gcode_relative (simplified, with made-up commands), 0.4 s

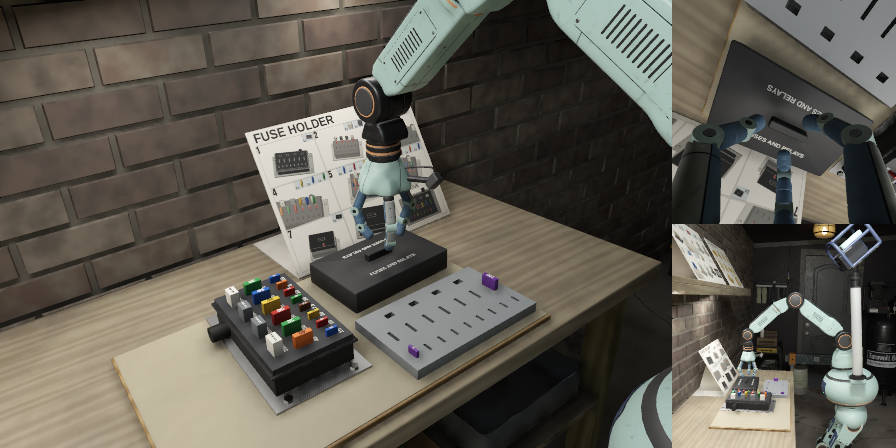R 556 70 98, 0 0 -100, -11 99 0, 49, tips 0 -33 147, 28 16 146, -28 16 147. Base. Camera -175 546 555, 80 -41 -44, -48 -87 -6

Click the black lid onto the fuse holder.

G91 G1 X6.4 Y1.2 Z-19.3 A0.0 B0.0 C1.1 S49.1
